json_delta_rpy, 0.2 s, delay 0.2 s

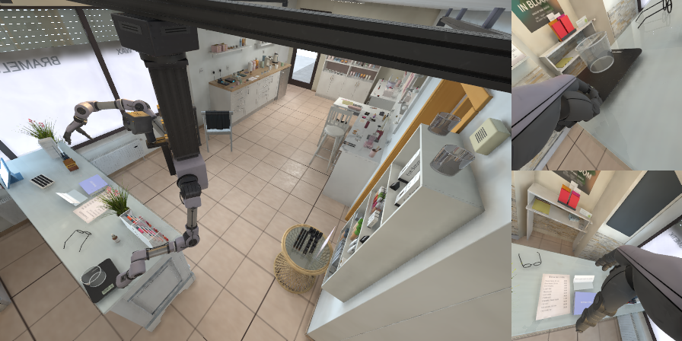R 592 -425 598, 0 0 -100, 100 0 0, 96, tips 15 -12 123, 26 105 124, 5 106 125, -16 106 122, -40 102 103. L 536 344 26, 3 -16 -99, -99 11 -5, 0, tips 33 -78 95, 26 -106 124, 5 -40 64, -11 -38 59, -27 -36 54. Base. Camera 100 1030 1401, -38 -62 -68, -88 46 7

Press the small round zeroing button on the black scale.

{"left": {"position": {"x": -0.1, "y": 0.0, "z": -1.7}, "index": {"index_x": 0.0, "index_y": -0.1, "index_z": -1.0}}}
